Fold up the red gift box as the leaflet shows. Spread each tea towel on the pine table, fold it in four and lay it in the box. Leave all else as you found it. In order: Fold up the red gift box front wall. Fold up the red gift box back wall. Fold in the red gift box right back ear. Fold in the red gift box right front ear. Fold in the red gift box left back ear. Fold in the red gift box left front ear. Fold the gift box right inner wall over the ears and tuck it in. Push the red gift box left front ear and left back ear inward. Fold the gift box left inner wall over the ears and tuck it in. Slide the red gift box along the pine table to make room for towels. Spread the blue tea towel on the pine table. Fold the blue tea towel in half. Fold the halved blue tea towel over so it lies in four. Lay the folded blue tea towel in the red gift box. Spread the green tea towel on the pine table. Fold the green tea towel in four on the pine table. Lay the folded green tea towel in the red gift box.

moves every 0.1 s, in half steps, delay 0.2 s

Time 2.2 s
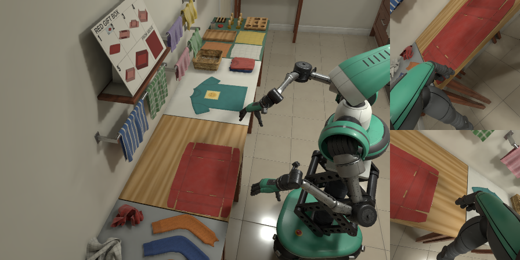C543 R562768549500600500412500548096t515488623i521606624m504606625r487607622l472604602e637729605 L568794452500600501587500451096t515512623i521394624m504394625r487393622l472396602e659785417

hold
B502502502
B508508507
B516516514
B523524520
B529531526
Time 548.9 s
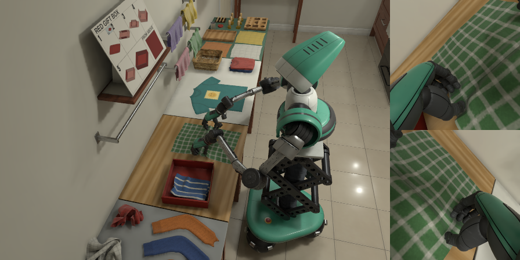C543 R508820597500600499400500509029t515525624i521569625m504569625r487569622l472572610e603777644 L492821548501600500590499457024t515473624i521434626m504434625r487433622l473431610e554779461

Rt500505500i500495500m500495500r500495500l500495500 Lt500495500i500506500m500505500r500506500l500506499
Rt500505500i500495500m500495500r500495500l500494500 Lt500496500i500506500m500505500r500506500l500506500
Rt500505500i500495500m500495500r500495500l500494500 Lt500496500i500506500m500505500r500506499l500506500
Rt500505500i500495500m500495500r500495500l500494500 Lt500495500i500506500m500505500r500506499l500505500
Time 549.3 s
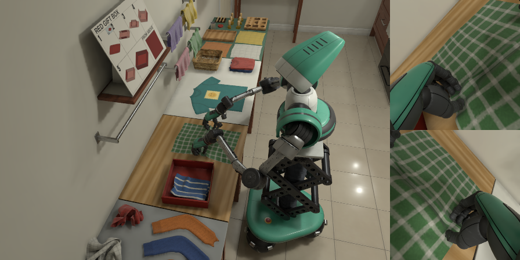C543 R508820597500600499400500509018t515530625i521563625m504563625r487562622l472565610e603777644 L492820548501600500590499457012t515468624i521441626m504440625r487441622l473439609e554779462

Rt500506500i500495500m500495500r500495500l500494500 Lt500495500i500506500m500505500r500506500l500506500
Rt500506500i500494500m500495500r500495500l500494500 Lt500495500i500507499m500505500r500505500l500506500
Rt500506500i500494500m500495500r500495500l500494500 Lt500495500i500507499m500505500r500505500l500506500
Rt500507499i500494500m500495500r500495500l500494500 Lt500494500i500506499m500505500r500505500l500505500
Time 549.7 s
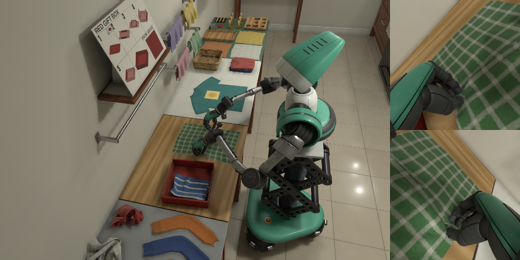C543 R508820597501600499400501509007t515535625i521558626m504557625r487556622l472557610e603777644 L492820548501600500590499457002t515463625i521447626m504446625r487449622l472446610e554779462

R500506500t500508499i500493499m500495500r500494500l501494500 Lt500498500m500505500
Rt500508499i500493499m500495500r500494500l501495499 Lt501485495i499508497m500504498
R502508501t500506499i500493498m500494499 Lt503468486i497516493m501509495
R502508501t501513496i499492497m501496498 Lt506454474i496523488m501513493
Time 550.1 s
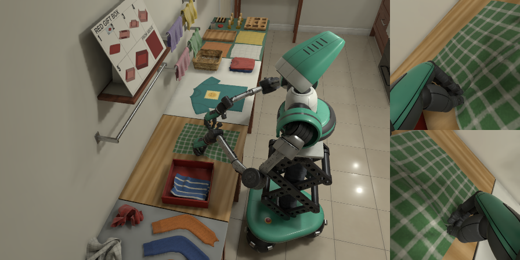C543 R508820597500600499400501509000t515538626i521553626m503553626r487549622l472550610e603777644 L492820548501600500590499457000t515464626i522451625m504448626r487453622l472451610e554779462

Rt503531487i498483493m501491495 Lt506453472i496524487m501514493
Rt506544475i497475488m502487493
Rt507547472i498472486m502486492 L500508497
Li496526486
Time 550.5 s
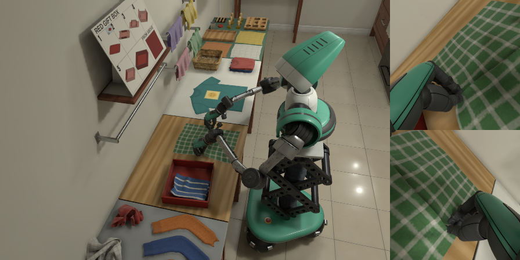C543 R508820597500600499400500509000t514539625i519553626m504552626r487547622l473549609e603777644 L493820548501600500590499457000t515459625i522450626m504448626r487453622l472451610e554779462

hold
hold
hold
Rt507547472
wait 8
Rm504485492
hold
hold
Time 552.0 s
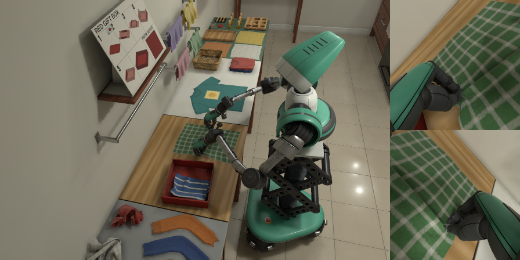C543 R508820597500600499400500509000t515539625i521553626m501552626r487547622l473549609e603777644 L493820548501600500590499457000t514458624i522450625m504448626r487453622l472451610e554779462

L498508499m501515492
hold
R499506502 L500506497
R499502502 L498502496
R499496502 L498496496
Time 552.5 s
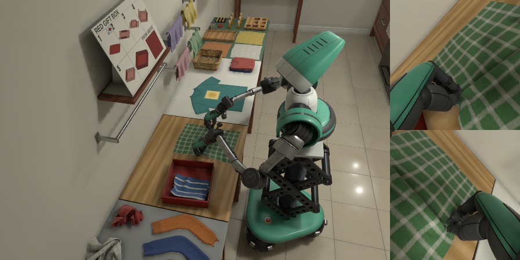C543 R508820597500600499400500509000t516539626i522553626m505552626r487547622l473549609e603777644 L493820548501600499590499457000t514457624i522450625m503448626r487453622l472451610e554779462

R499488502 L497488497
R499482502 L498480499500498500500
R499478502500502500500 L498476499
R500478503 L500476497
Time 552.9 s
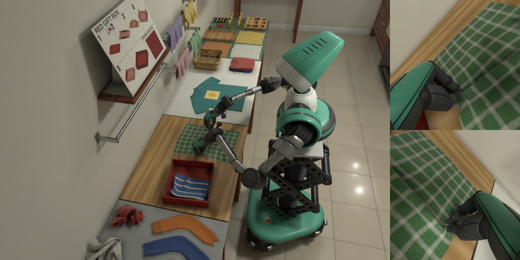C543 R507818597501600499400501509000t516539626i522553627m505552626r487547622l473549609e602776644 L492818548501600499590498457000t514457624i522450625m503448626r487453622l472451610e553778462

R499478502 L500478497499500502500
R499478502503500500500 L498478499
R499478502 L498478499502500501500
R499480502 L500480500
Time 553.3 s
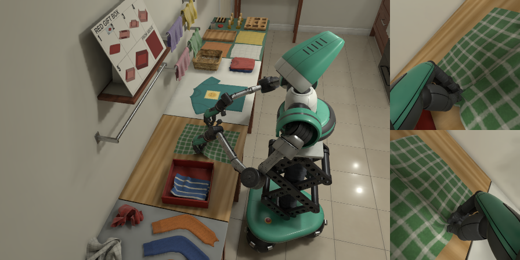C543 R507813597501600500400501510000t516540626i522553626m505552626r487547622l473549609e601775645 L492813547501600499590499457000t514457624i522450625m503449626r487453622l472451610e552777461

R499486502 L500486500
R500492500 L500490500
R500496500
hold
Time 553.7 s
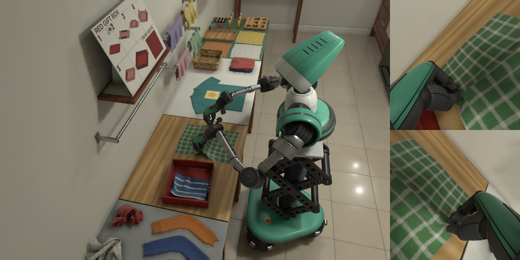C543 R507810597501600500400501510000t516540626i522553626m505552626r487547622l473549609e600774645 L492810547500600500590499457000t514457624i522450626m503449626r487453622l472451610e552776461

hold
hold
R500490500 L498490499
R498480499 L498478499
R496470499 L498468499
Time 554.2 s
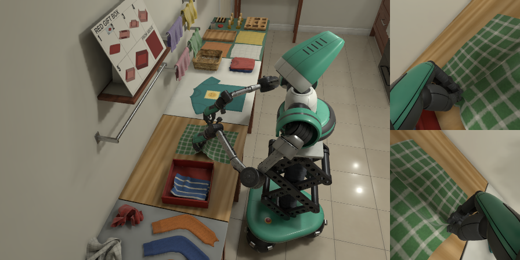C543 R507809597501600500400501510000t516540626i522553627m505552626r487547622l473549609e600774645 L492809547501600500590499457000t514457624i522450626m503449626r487453622l472451610e551776461

R494464500 L497464497
R492458501 L494458498
R492456501 L493456499
R489456501 L492456501
